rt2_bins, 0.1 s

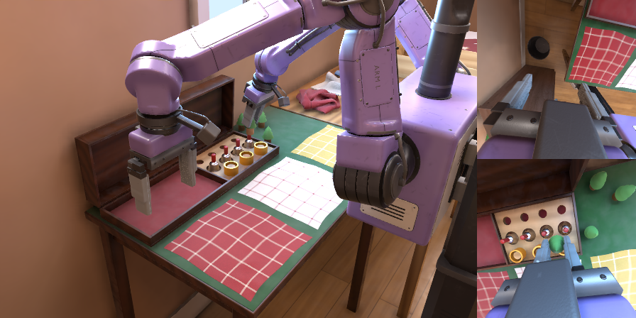R 558 -85 124, 32 0 -95, 0 -100 0, 29. L 329 476 268, 0 0 -100, 0 -100 0, 94. Base. Camera -137 888 692, 52 -69 -51, -79 -61 0

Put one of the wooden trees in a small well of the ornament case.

0 134 140 128 128 130 129 183 128 128 128 128 128 128 0 128 128 128
